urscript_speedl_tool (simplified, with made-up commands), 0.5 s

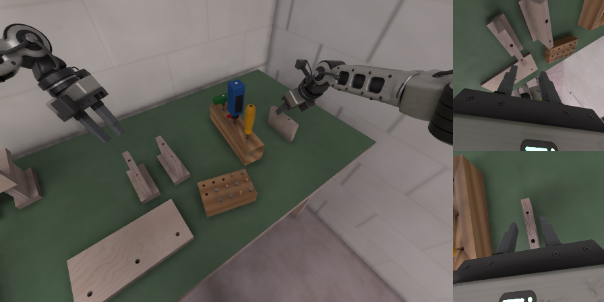R 207 430 557, -27 86 43, 85 0 53, 42. L -278 331 332, 46 86 -24, 88 -47 0, 42. Base. Head 0 50. Camera 536, 0 77 64, 100 0 0

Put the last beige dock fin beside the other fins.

right: speedl(in_tool([-0.038, 0.000, 0.058, 0.00, 0.00, 0.00]), a=5)
right: rq_move(157)
left: speedl(in_tool([0.000, 0.000, 0.000, 0.00, 0.00, 0.00]), a=5)
left: rq_move(157)
set_base([0.000, 0.000, 0.000])
set_head([0.00, 0.00])
